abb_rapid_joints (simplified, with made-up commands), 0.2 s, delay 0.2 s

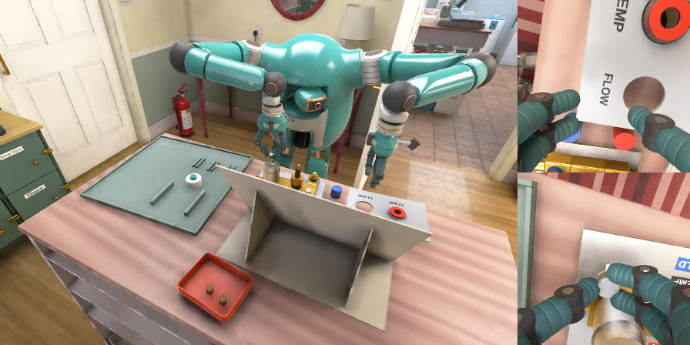R joints 110 53 -82 118 98 -82 -9, 388 -72 945, -1 -1 -100, -12 99 -1, 6, tips 0 -12 145, 12 11 146, -12 12 146. L joints 106 74 -81 103 -78 85 52, 487 245 980, 0 0 -100, 100 0 0, 36, tips 0 27 145, 12 -26 146, -12 -26 147. Torso joints 447. Base. Camera 1174 78 1460, -78 -19 -60, -24 97 1
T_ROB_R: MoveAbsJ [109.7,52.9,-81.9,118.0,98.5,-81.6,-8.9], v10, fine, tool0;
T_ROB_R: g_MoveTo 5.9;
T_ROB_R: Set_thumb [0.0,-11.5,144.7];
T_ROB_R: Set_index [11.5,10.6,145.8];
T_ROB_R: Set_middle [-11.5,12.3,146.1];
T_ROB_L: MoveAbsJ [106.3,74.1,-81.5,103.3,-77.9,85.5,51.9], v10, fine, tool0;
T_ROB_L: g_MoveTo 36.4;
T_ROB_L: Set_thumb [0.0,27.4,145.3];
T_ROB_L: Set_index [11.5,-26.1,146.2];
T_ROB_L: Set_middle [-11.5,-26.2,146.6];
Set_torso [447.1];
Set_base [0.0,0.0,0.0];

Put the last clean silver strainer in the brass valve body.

T_ROB_R: MoveAbsJ [115.7,34.4,-80.5,99.5,101.6,-84.3,-7.7], v400, fine, tool0;
T_ROB_R: g_MoveTo 0.0;
T_ROB_R: Set_thumb [0.0,-1.6,140.8];
T_ROB_R: Set_index [11.5,3.8,143.1];
T_ROB_R: Set_middle [-11.5,3.4,142.3];
T_ROB_L: MoveAbsJ [106.3,74.2,-81.4,103.4,-77.8,85.5,51.9], v10, fine, tool0;
T_ROB_L: g_MoveTo 36.6;
T_ROB_L: Set_thumb [0.0,26.9,145.3];
T_ROB_L: Set_index [11.5,-25.8,146.1];
T_ROB_L: Set_middle [-11.5,-25.7,146.6];
Set_base [0.1,0.0,0.0];
